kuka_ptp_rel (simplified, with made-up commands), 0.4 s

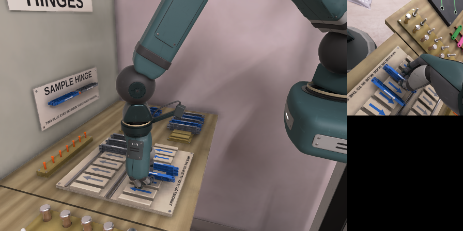R joints -35 45 106 30 -64, 437 238 48, 9 -59 -80, -12 79 -60, 4, tips 15 38 124, 24 57 125, 7 57 125. Torso joints 635. Base. Camera 215 647 414, 34 -85 -41, -92 -39 4

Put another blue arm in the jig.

PTP_REL {A1 0.06, A2 0.14, A3 -0.01, A4 -0.13, A5 -0.06}
GRIP(0.0)
SET_thumb({thumb_x 1.5, thumb_y -1.0, thumb_z 0.1})
SET_middle({middle_x -0.6, middle_y -1.3, middle_z -0.7})
